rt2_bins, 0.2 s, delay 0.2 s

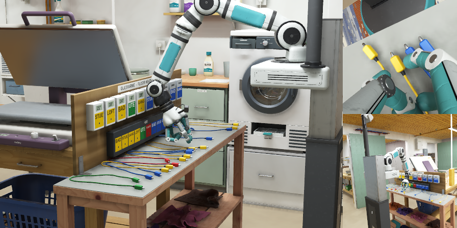R 449 126 48, -52 -11 -85, 83 18 -53, 39, tips 0 28 100, 19 -6 146, 16 22 108, -16 22 108, -19 -6 147. Base. Camera -346 2206 562, 38 -91 -18, -92 -38 0

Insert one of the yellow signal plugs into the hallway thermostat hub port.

0 128 122 118 128 128 131 193 128 128 128 128 128 128 128 128 128 128 128 128 128 128 128 128 128 128
